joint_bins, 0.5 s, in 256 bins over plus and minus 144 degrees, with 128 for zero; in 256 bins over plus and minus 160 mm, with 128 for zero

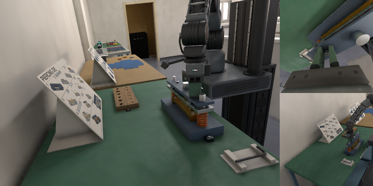R joints -52 24 111 0 45 -101, 321 336 145, 0 0 -100, -45 -89 0, 17. Torso joints 569. Base. Camera 592 870 371, -14 -93 -34, -98 19 -11

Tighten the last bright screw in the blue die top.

128 129 127 128 128 80 45 128 128 128 128
